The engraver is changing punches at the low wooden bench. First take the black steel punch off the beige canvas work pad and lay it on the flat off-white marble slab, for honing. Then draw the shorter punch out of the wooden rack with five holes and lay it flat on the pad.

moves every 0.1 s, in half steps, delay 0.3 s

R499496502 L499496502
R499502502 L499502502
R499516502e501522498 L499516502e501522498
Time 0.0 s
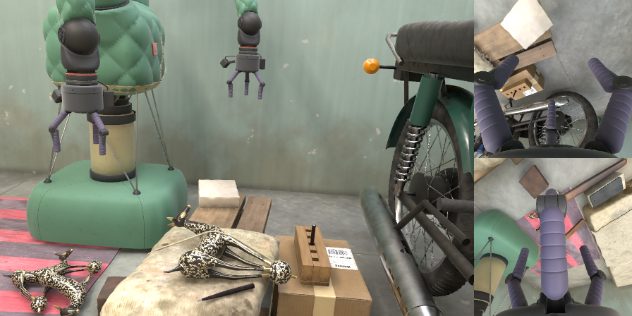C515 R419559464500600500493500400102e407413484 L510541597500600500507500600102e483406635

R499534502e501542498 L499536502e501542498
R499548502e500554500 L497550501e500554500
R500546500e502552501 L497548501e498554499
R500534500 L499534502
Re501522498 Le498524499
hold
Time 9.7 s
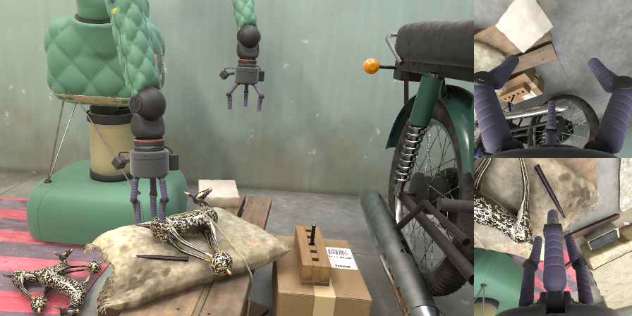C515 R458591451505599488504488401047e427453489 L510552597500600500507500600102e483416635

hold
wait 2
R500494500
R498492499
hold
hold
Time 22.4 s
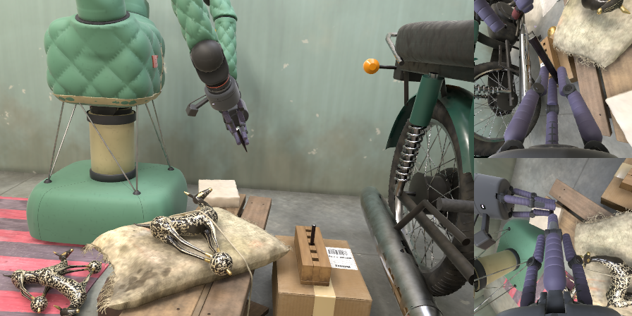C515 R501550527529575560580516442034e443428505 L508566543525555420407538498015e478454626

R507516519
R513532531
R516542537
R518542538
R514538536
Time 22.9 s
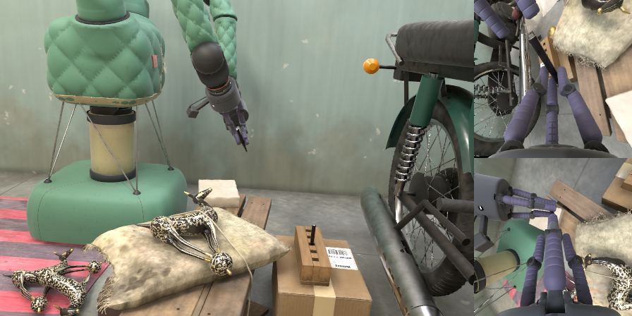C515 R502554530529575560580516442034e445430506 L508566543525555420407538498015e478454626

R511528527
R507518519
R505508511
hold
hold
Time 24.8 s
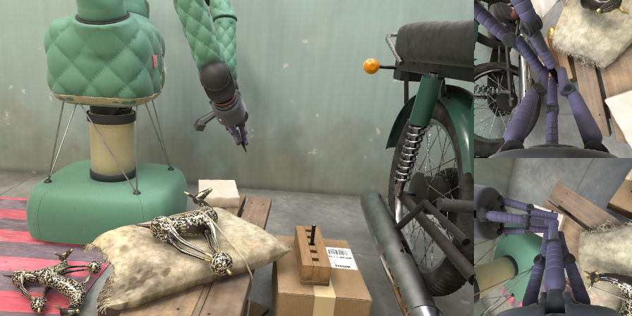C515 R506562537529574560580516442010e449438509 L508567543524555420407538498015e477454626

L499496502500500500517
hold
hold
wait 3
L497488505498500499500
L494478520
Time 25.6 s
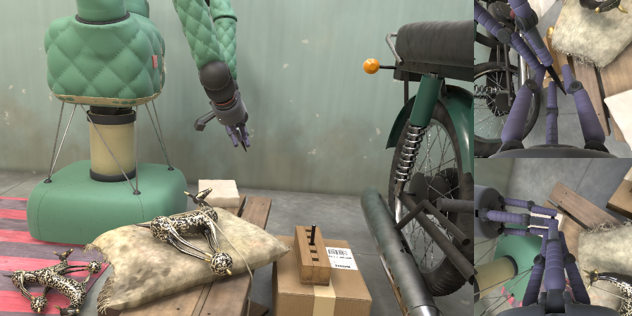C515 R506561536530574560580516442010e449438509 L508567543524556421407538498030e478454626

L488464540
L479450563
R506500499496502499500 L475446573
R515506488489506498500 L478454565
R527516477479510495500 L483466547500500500500
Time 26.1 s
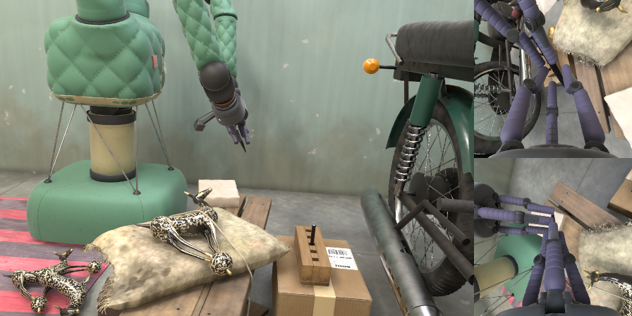C515 R505562537529574560580516442010e449438509 L507563547525555420408538498031e479449630

R538528468471516493500 L488482525
R545534462467520492500
R550534459462522492500
R551534457462522492500
R552534458461522490500
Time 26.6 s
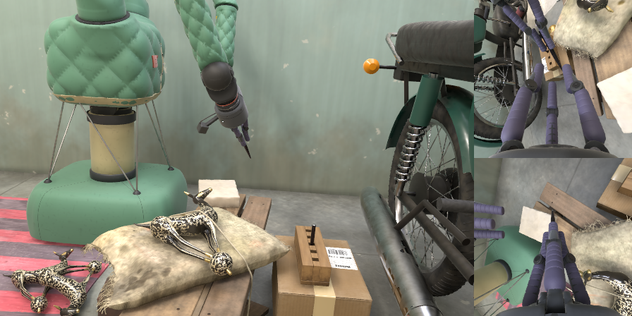C515 R511566533535580549576506435010e450439512 L504556557525555420408538498032e480441638

R551534457462522492500
R551534457462520492500
R549534456462522492500
R551534457461522490500
R550536459461522490500
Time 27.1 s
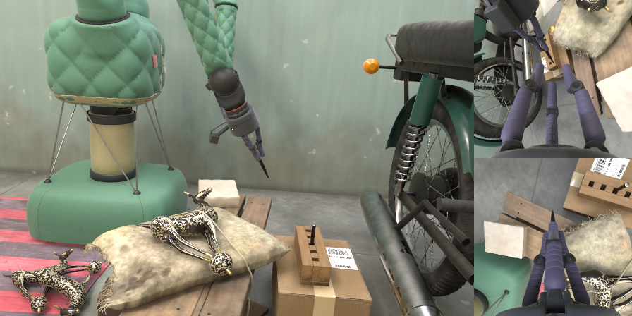C515 R523575522546587516563480425010e451446521 L504556558525555420408538498033e480441638

R553538456462522492500
R552548458465518491500e514598551
R550558461473516494500e525596534
R543560471480510494500e531588518
R532552481e530570506
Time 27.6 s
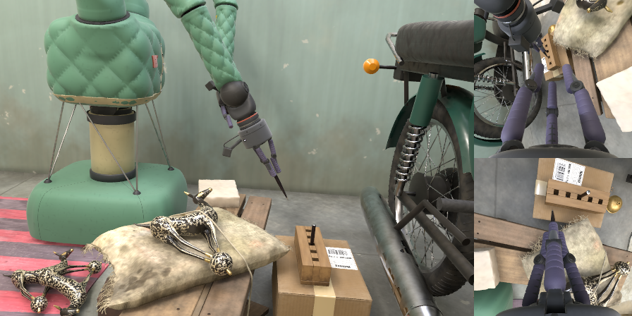C515 R533584514550585487551459425010e451464534 L504556558525555420408538498033e480441638

R521538490e523548498 L499496502
R509520494
hold
hold
R500494500
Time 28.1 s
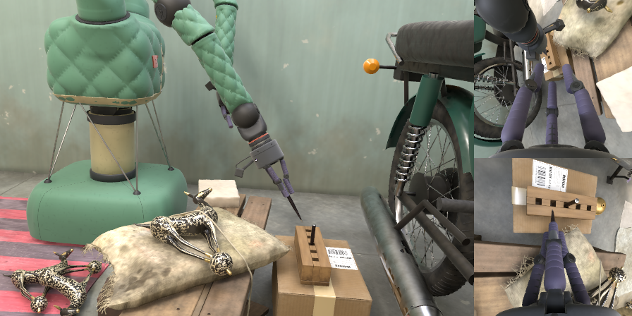C515 R541596508552582475545449427010e456477536 L504556558525555420408538498032e480441638

hold
R503500499
R505510496
R509520494
R510528492
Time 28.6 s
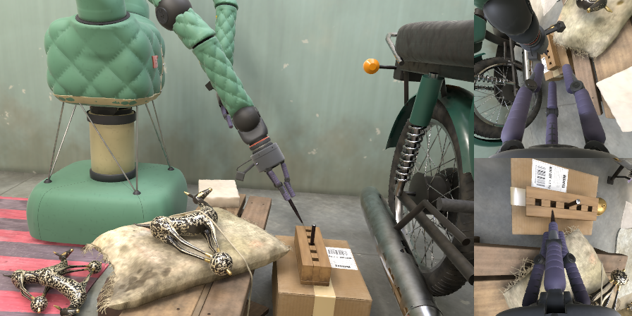C515 R541597508552582475545449427010e456478536 L504556558525555420408538498033e480441638

R516528491
R516526491
R516522494
R513520495
R514514493
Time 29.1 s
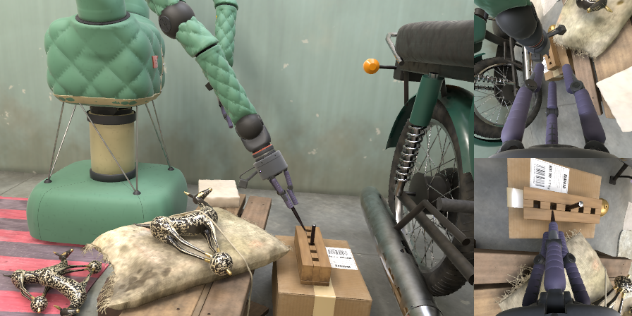C515 R544603506552582475545449427010e459485535 L504556558525555420408538498033e480441638

R514508486
R516498484
R509494487
R501492496
R487494505
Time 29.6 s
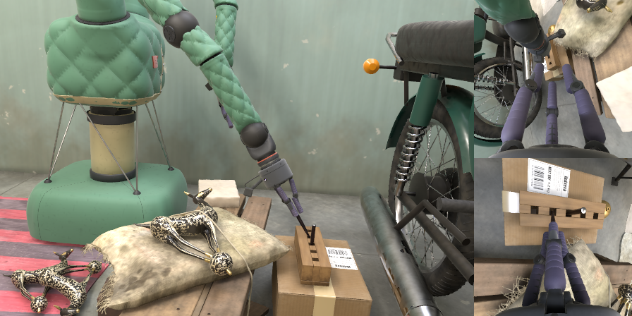C515 R548607504552582475546449427010e462489534 L504556558525555420408538498033e480441638

R473496515
R464496521
R459498525
R459500525
R459500525
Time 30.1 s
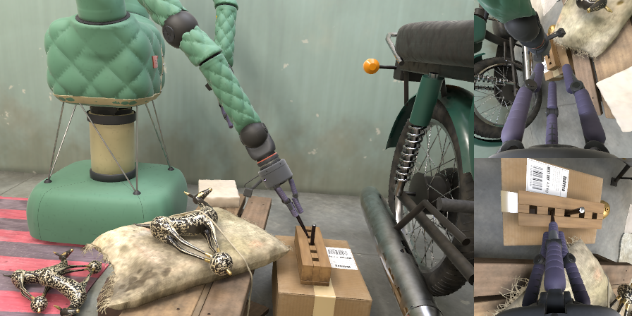C515 R545606505553581475545448427010e459489535 L504556558525555420408538498033e480441638

R458502527e484490506
R457502529e488480499
R458504527e494480494
R463500523
R476490515
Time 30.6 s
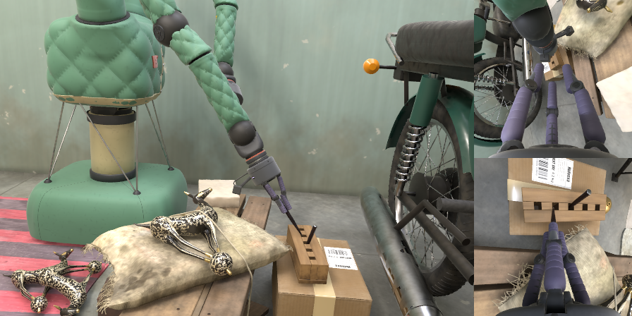C515 R537606510553580474544447428009e453488539 L504556558525555420408538498033e480441638

R483474510e512456479
R482454509e512438475
R479442510e502430479
R478444512e495442489
R483456508
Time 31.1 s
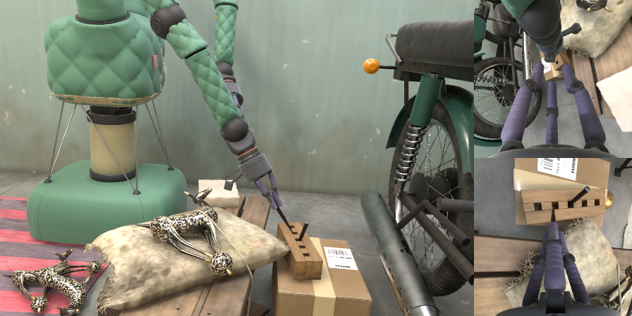C515 R533603513552582475545449427009e452481537 L504556558525555420408538498033e480441638

R489474505
R496486502
R499494502
hold
hold
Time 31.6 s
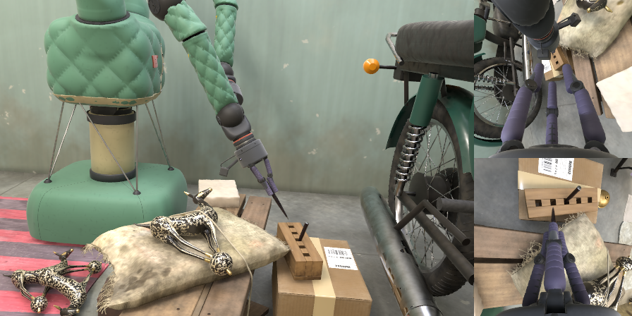C515 R530595514552582475545449427009e451472536 L504556558525555420408538498033e480441638

hold
R499478502502502504500
R500460500505504511500
R509440489508506517500
R518436476509508518500
R534450460507506514500
R546470449
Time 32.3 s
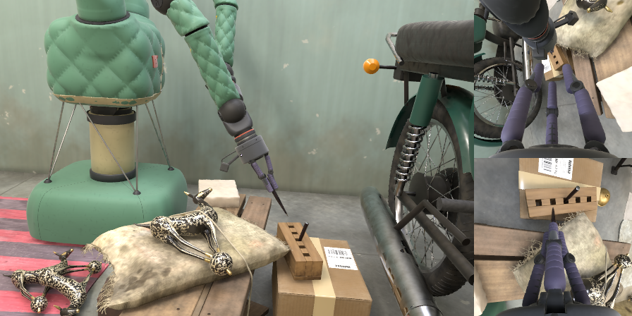C515 R530589513546586476547454424009e455464532 L504556558525555420408538498033e480441638

R555488443
R556496441
R549506449
R538516461
R526528476
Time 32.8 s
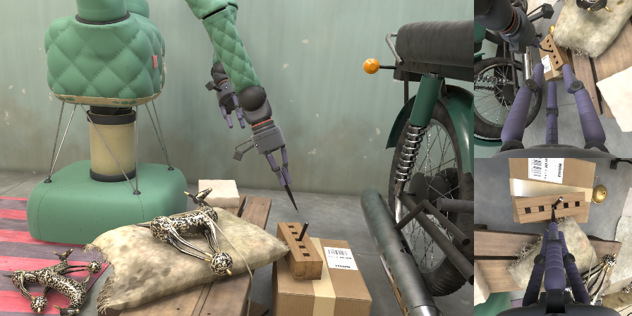C515 R541585502541589478547459422009e466458523 L504556558525555420408538498033e480441638

R516532487
R502524497
R489512505
R479500510
R473496511
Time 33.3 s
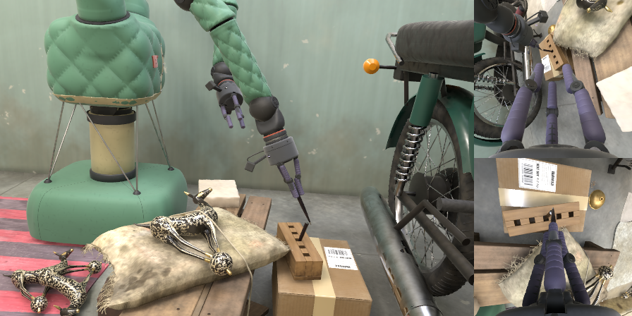C515 R545592498541588478547459422009e469467522 L504556558525555420408538498033e480441638

R472494513
R472494513
R474494514
R475494512
R486488507
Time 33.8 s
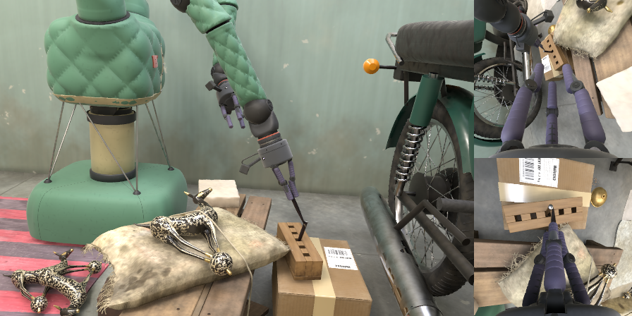C515 R540592500541588478547458422009e466466522 L504556558525555420408538498033e480441638

R496480502
R497468501
R492460504
R488460507
R488464507
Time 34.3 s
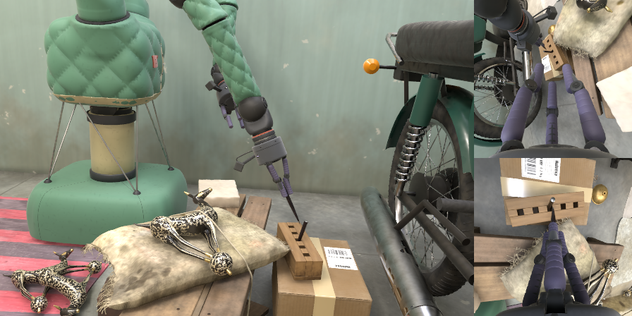C515 R538590501542588478547458422009e465463522 L504556558525555420408538498033e480441638

hold
R495488504
hold
hold
hold
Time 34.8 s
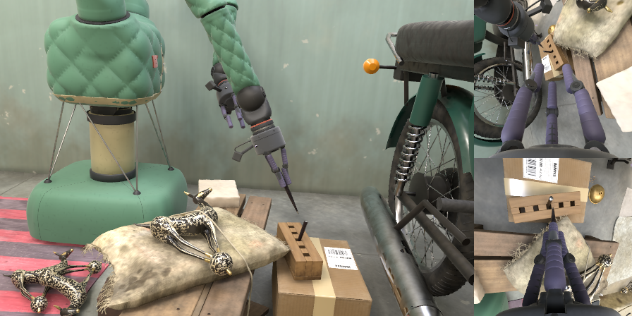C515 R537584502541588478547458422009e464457522 L504556558525555420408538498033e480441638

L495490511
R498496503498500499500 L492482523
R504502515488504499500e502520530 L487470542
R510508528479510498500e506538555 L483460554
R516516547468514498500 L480454561
R519520554461518498500 L480454561
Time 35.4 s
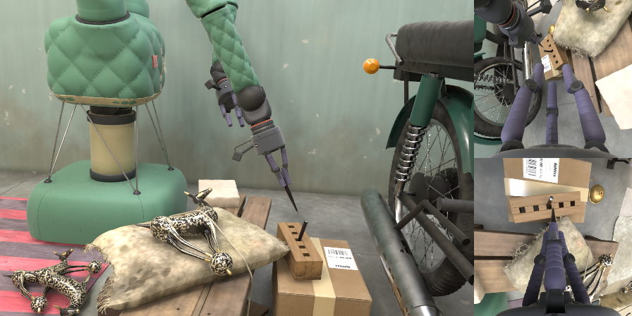C515 R537585502542588476547457423009e464457523 L503554561525555420408538498033e480439641

R521524558456518497500 L484462549
R525526553458520498500 L487472537
R524532533468514498500 L491484520
R524536507479510498500
R523540484
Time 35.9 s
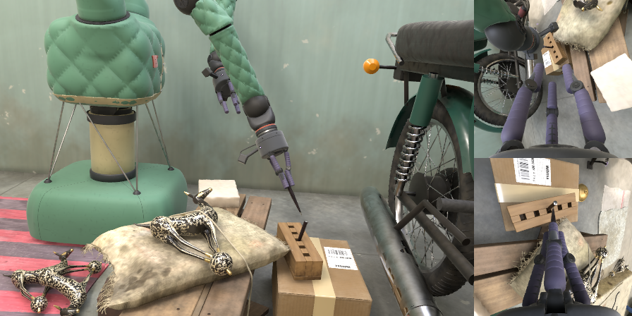C515 R541590513538577449537437432009e468471542 L499546572525555420408538498033e479430651

R522540474
R520538470
R517534471
R504522476
R490510483
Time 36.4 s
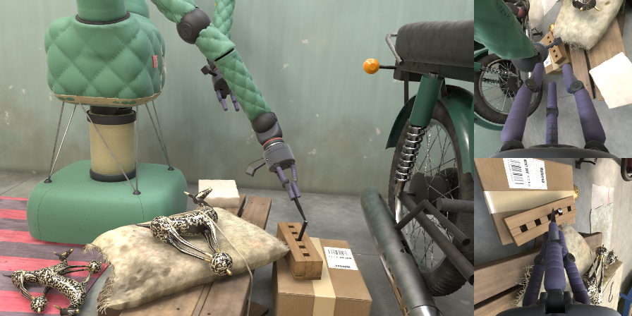C515 R547600510535572441534431436009e468489550 L499545574525555420408538498033e479429653

R480500487
R476496489
R475496490 L499496502
R474496492
R473496494
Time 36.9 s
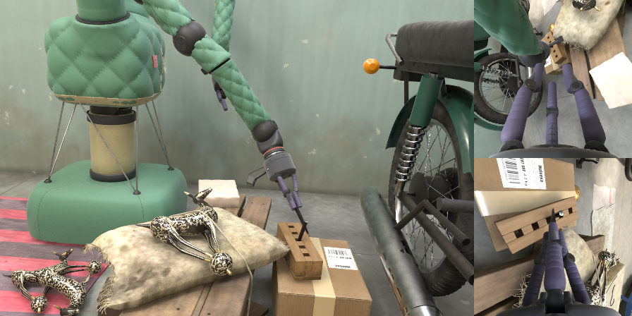C515 R545603507536572441534431436009e465494549 L499545574525555420408538498033e479429652

R476494493e490496493
R483494496e493496496
Re496500499
R501490506
R503482514
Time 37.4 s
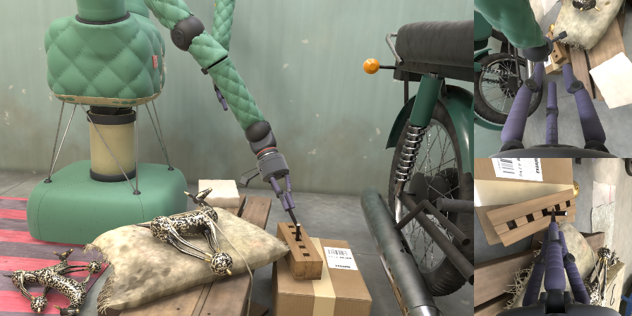C515 R541603505536572441534431436009e464491547 L499545574525555420408538498033e479429653

R499470523
R488456528
R480448533
R476448532
R478456529
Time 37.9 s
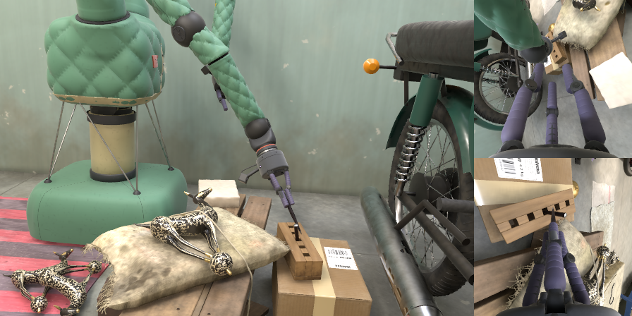C515 R541599508536572441534431436009e465486546 L499545574525555420408538498033e479429653

R484466520
R489478512
hold
hold
R499496502
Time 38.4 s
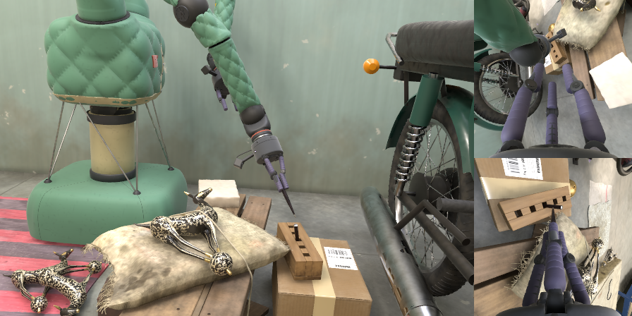C515 R537591514536572441534431436009e467474545 L499545574525555420408538498033e479429653

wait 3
R496480507e495488504
R491464513500498500500
R482450519509494501500
R474448524522488503500
R467454524531484504500
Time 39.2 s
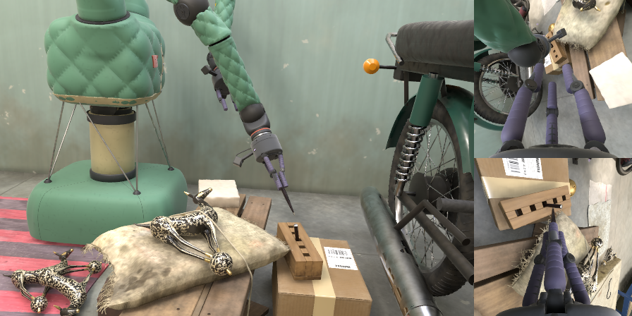C515 R536590515536572441534431436009e466471545 L499545574525555420408538498033e479429653

R464462524537480506500
R462470525539480507500
R462472525540478505500
R462472525540478505500
R462470525540478505500
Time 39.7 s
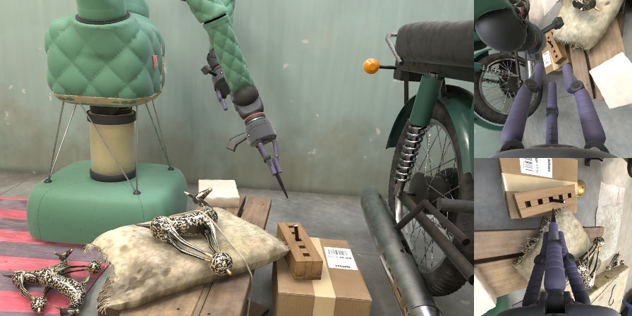C515 R531581519539582459543444429009e463453537 L499545574525555420408538498033e479429653

R463470523540480505500
R463468523540480505500
R462468525540478505500
R463468526540478505500
R462468525540478505500
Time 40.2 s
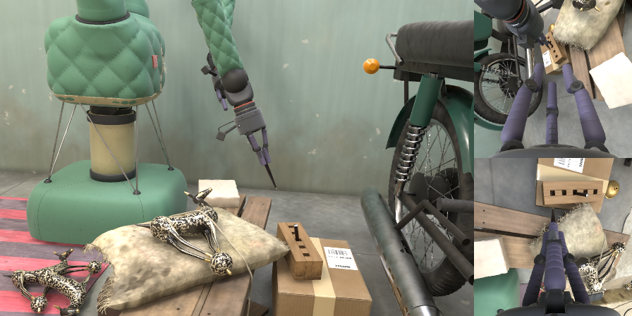C515 R523575525540591490556467424009e457441526 L499545574525555420408538498033e479429653

R462468525540478505500 L501498498
R462468525540478505500e497482447 L504506486
R460468524540478505500e497492450 L507518471
R459468525540478505500 L513532451
R460466524540480505500 L519540440
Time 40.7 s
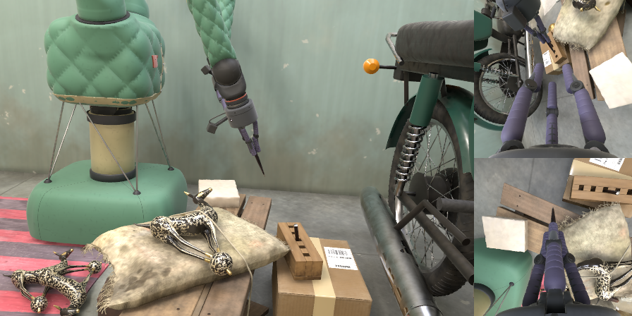C515 R514568530535590526570494429009e454435516 L499545573525555420408538498033e479430652

R463468523537480506500 L521544430
R468470519531482504500 L521546430
R479480513522488503500 L522548428
R488488507 L521548430
L521544432
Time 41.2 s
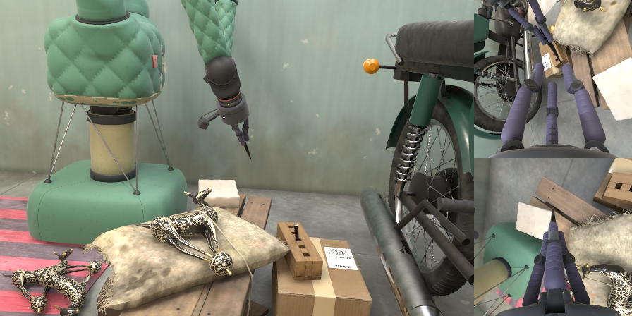C515 R506562535525580555579515441009e452435508 L503554560525555420408538498032e480439640

L518540437
L513530451
L511520466
L505510482
L502506489500500500467
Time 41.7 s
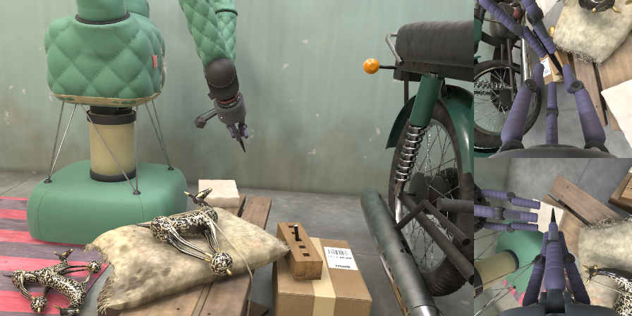C515 R505561536523577559581519444009e452436508 L507564546524555420408538498033e478451628

hold
hold
hold
hold
L498512499506498502500
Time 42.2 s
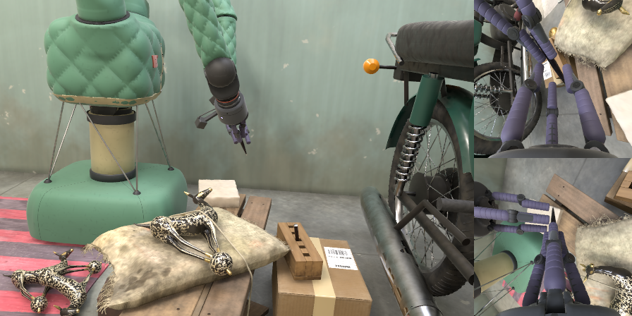C515 R506562534524578557580517442009e452436507 L508565544525553419408539497027e477453627

hold
hold
hold
hold
hold
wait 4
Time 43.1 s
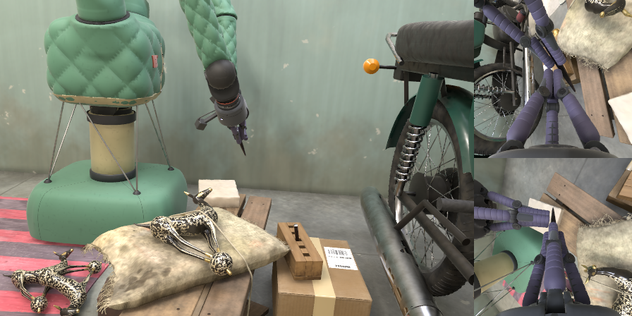C515 R505563536523579557580518443009e452437508 L509564543525553419408539497002e477453627

L492508512
L489502524506498502532
L487496537
R499486497 L489486541
L493476543
L491480542
L493484529
L494492516
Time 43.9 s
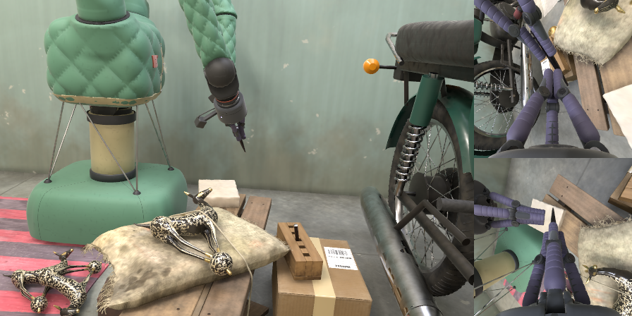C515 R505561536523577560581519444009e452436508 L507563549525555420408538497005e478449632

hold
hold
hold
hold
L504506491
L507516478
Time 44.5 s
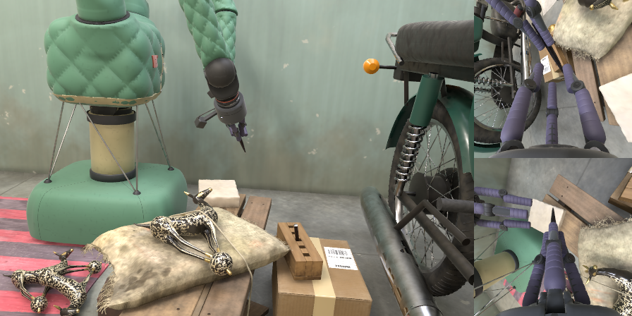C515 R505561536523577559581519444009e452436508 L506561553525555420408538497034e479447635

L512526465
L515530460
L513526463
L509518472
L503508485
hold
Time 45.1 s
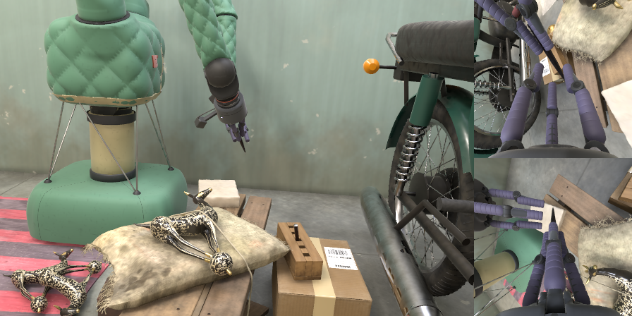C515 R505561536523577559581519444009e452436508 L508567546525555420408538497034e478454629

hold
L499496502500500500466
hold
L500496500
hold
hold
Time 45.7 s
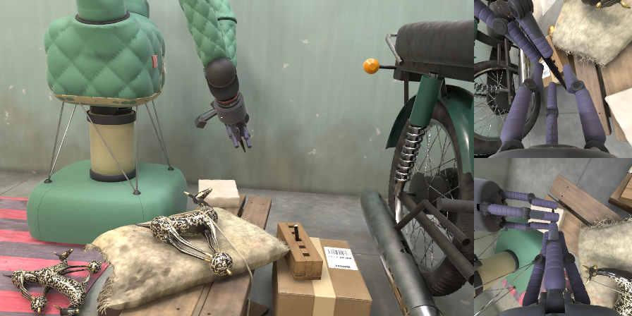C515 R505561536523577559581519444009e452436508 L509568544525555420408538497034e477456627

L502496501
hold
hold
R497496501499498502525
hold
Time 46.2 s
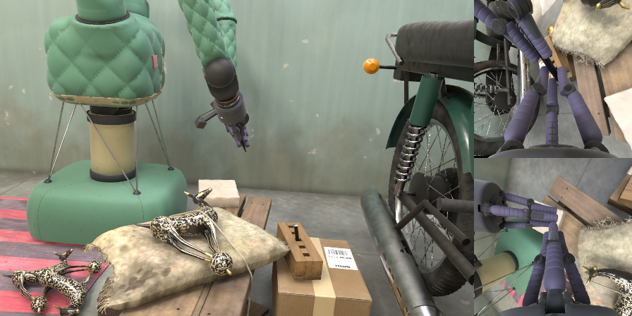C515 R505561536525577559581518444009e451436508 L509569544525555420407537497015e477456627

hold
hold
hold
hold
R498490496
R492478487
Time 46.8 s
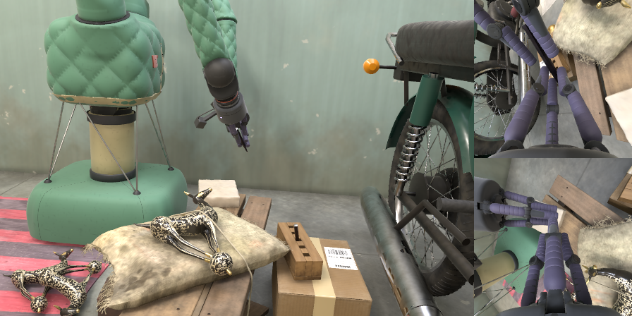C515 R505561536524577559581518444034e452436508 L509568544525555420408538497015e477456627

R485460468498500499504
R477442448497502501500
R483462436489504502500 L494502508506502499500
R502514432478510504500 L489516519514506500500
R520568434468514505500 L483530532526512501500
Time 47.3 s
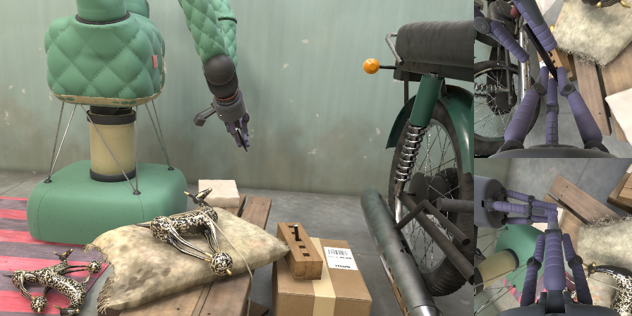C515 R503556531524577559581518444036e449431506 L509568544525555420408538497015e477456627

R534598439462516503500 L478542543535516502500
R540604440458518501500 L477546549540518501500
R545602444458518498500 L474550553543518500500
R548596446458520494500 L473550551543518500500
R552588448458520491500 L473550551543518500500
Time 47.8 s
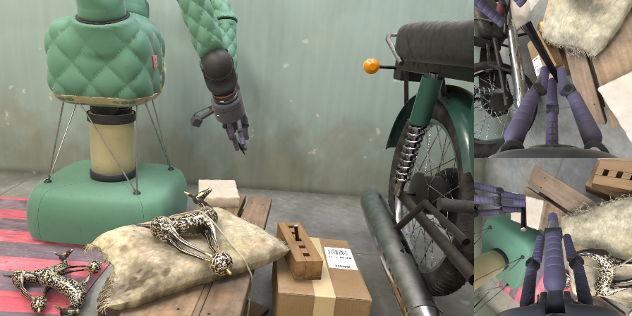C515 R507568517526589539575507434038e451437505 L506575551518569430408537512015e478454628

R552580451458520487500 L473548551543518500500
R555572455459520482500 L474548553543518500500
R554564459461520479500 L474548553543518500500
R554556466462520477500 L473548554543518500500
R554546474465518474500 L473548554543518500500e485530473
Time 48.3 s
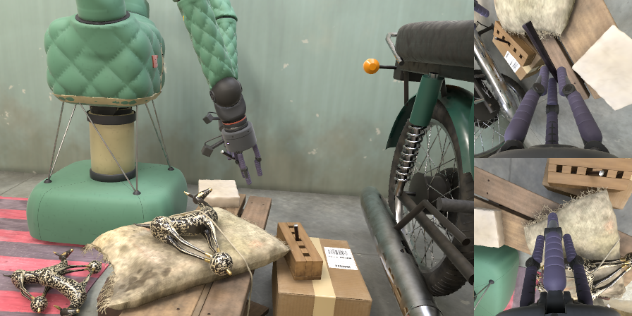C515 R517586506534594510565484426038e456454511 L501586561511587451411530534015e477455625

R554536481467516470500 L473548554543518497500e477534473
R551526489471514468500 L474554550542518499500e477546470
R546518492475514469500 L474564545537516498500
R534510499481510475500 L484572535529512500500
L488574521
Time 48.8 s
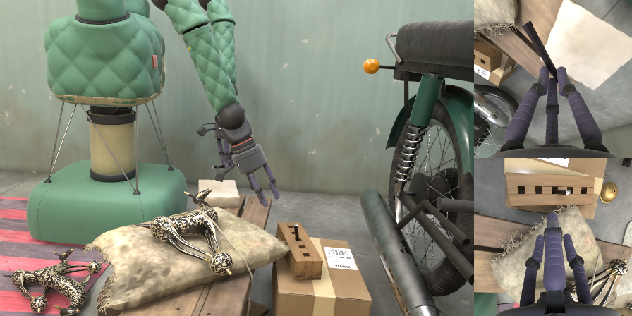C515 R528598499549585482550455426038e454472523 L496597572506598480417516553015e474461620

R509496501 L496564509
R502496501 L498544503501500498500
L499524502501500498515
hold
L500498500
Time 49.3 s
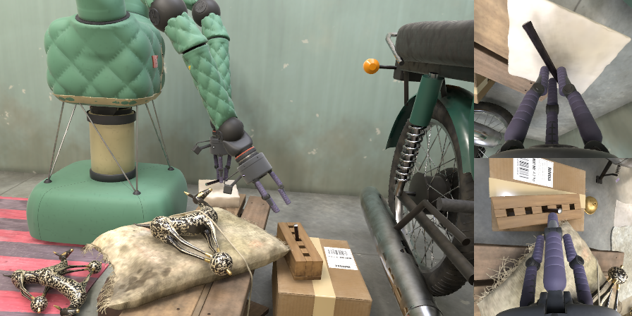C515 R534600499559575470539442429038e454480528 L493614578505600496421507561015e470475617

hold
hold
hold
hold
hold
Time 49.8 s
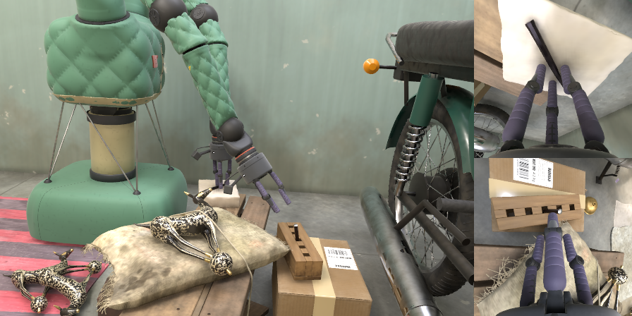C515 R534600499559575470539442429038e454480528 L493615578505600496421507561030e470477617

R507506497 L499478502
R516516491500502500500 L499454502
R525530488501502498500 L498420506
R530536484501502498500 L496396517500500500540
R530536484 L487388542500500500540
R529534486 L481392567499500502540
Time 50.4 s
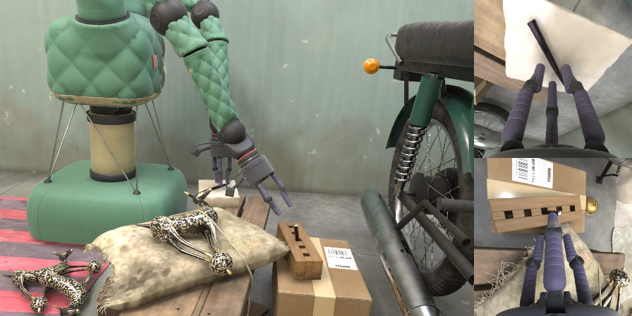C515 R537603497558575470539442429038e454484529 L493609578506600496421507561030e472470617

R525528488 L473402590499500502540e505398575
R521524490 L471412604500500500540e498408585
R516516491 L469418607500500500531e493416589
R511512495500500500462 L471426601e492424584
L477440581
